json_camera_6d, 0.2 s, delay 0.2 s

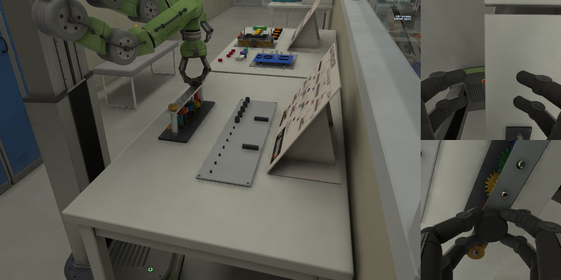R -56 -220 1251, 3 86 50, -98 11 -14, 18, tips 20 -16 144, 18 18 145, -18 19 145, -18 -19 145. L -60 -445 1554, 3 87 49, 95 13 -28, 59, tips 18 38 138, 18 -37 138, -18 -38 138, -18 38 138. Base. Camera 544, -3 -87 -49
{"right": {"position": [-0.056, -0.220, 1.251], "rotation": [0.174, 0.490, -0.854, -0.984, 0.114, -0.136], "gripper": 0.018, "thumb": [0.020, -0.016, 0.144], "index": [0.018, 0.018, 0.145], "middle": [-0.018, 0.019, 0.145], "ring": [-0.018, -0.019, 0.145]}, "left": {"position": [-0.060, -0.445, 1.554], "rotation": [0.305, -0.474, 0.826, 0.952, 0.128, -0.278], "gripper": 0.059, "thumb": [0.018, 0.038, 0.138], "index": [0.018, -0.037, 0.138], "middle": [-0.018, -0.038, 0.138], "ring": [-0.018, 0.038, 0.138]}, "base": [0.000, 0.000, 0.000]}

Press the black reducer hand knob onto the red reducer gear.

{"right": {"position": [-0.059, -0.199, 1.257], "rotation": [0.173, 0.483, -0.859, -0.985, 0.109, -0.137], "gripper": 0.000, "thumb": [0.018, 0.021, 0.118], "index": [0.018, -0.034, 0.102], "middle": [-0.018, -0.034, 0.101], "ring": [-0.018, 0.034, 0.102]}, "left": {"position": [-0.059, -0.445, 1.555], "rotation": [0.305, -0.474, 0.826, 0.952, 0.130, -0.277], "gripper": 0.059, "thumb": [0.018, 0.038, 0.138], "index": [0.018, -0.038, 0.138], "middle": [-0.018, -0.038, 0.138], "ring": [-0.018, 0.038, 0.138]}, "base": [0.000, 0.000, 0.000]}
